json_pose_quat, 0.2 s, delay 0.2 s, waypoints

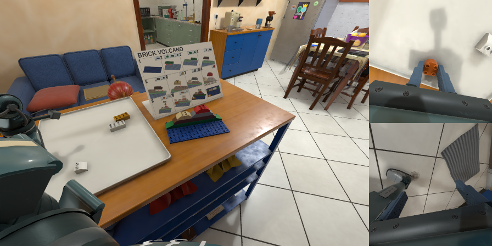R 6 -339 481, -43 0 -90, -69 -64 33, 110. L 149 593 884, -1 0 -100, -28 -96 1, 30. Base. Head 30 39. Camera 104 43 1292, 67 39 -63, 50 -86 0
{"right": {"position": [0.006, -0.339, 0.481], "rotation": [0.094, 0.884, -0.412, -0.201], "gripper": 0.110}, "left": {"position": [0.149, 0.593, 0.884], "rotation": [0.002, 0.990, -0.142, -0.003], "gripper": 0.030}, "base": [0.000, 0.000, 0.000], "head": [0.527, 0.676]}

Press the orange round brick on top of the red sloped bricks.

{"left": {"position": [0.151, 0.591, 0.918], "rotation": [0.002, 0.989, -0.146, -0.003], "gripper": 0.024}}
